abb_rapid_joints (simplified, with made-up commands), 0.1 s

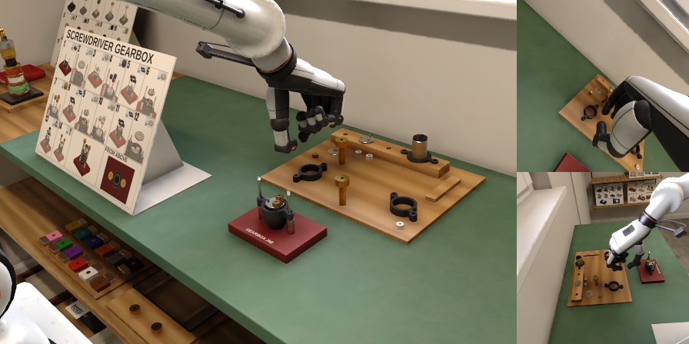R joints 4 8 111 9 30 -33, 654 3 97, -1 0 -100, 99 14 -1, 7, tips 24 47 155, 25 87 157, 9 62 105, -14 57 93, -30 54 84. Torso joints 391. Base. Camera -20 -633 566, 58 65 -49, 71 -70 -8
MoveAbsJ [4.4,8.5,110.5,9.0,30.5,-33.3], v10, fine, tool0;
g_MoveTo 6.6;
Set_thumb [24.2,46.6,155.0];
Set_index [25.1,87.2,156.5];
Set_middle [8.8,61.8,104.9];
Set_ring [-13.9,57.4,93.5];
Set_little [-30.0,54.5,83.5];
Set_torso [391.0];
Set_base [0.0,0.0,0.0];

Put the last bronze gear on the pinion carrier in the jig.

MoveAbsJ [2.5,15.4,103.5,12.3,30.0,-37.1], v300, fine, tool0;
g_MoveTo 6.5;
Set_thumb [24.3,46.6,155.0];
Set_index [25.0,87.0,156.4];
Set_middle [8.7,62.0,105.3];
Set_ring [-14.0,57.1,93.5];
Set_little [-30.2,55.4,84.9];
